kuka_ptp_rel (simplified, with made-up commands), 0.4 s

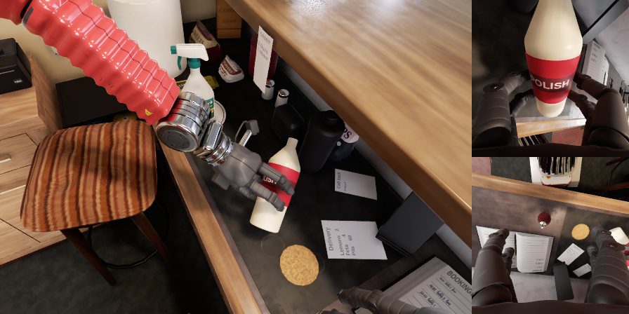R joints 113 27 -90 109 -74 92 172, 442 -59 236, -1 0 -100, -1 100 0, 126, tips 18 -74 147, 18 74 147, -18 74 147, -18 -74 147. L joints -41 135 16 118 -80 -2 -25, 542 214 100, 45 -52 -72, 8 -78 62, 57, tips 19 38 146, 18 -35 146, -18 -32 146, -18 36 146. Torso joints 339. Camera 311 65 584, 38 44 -81, 79 -61 4

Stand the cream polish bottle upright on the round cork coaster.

R: PTP_REL {A1 0.16, A2 -0.04, A3 0.11, A4 -0.11, A5 0.14, A6 0.14, A7 -0.03}
L: PTP_REL {A1 1.43, A2 2.92, A3 -5.09, A4 6.16, A5 17.09, A6 -14.37, A7 -31.23}
L: GRIP(42.0)
SET_torso({t1 -1.5})
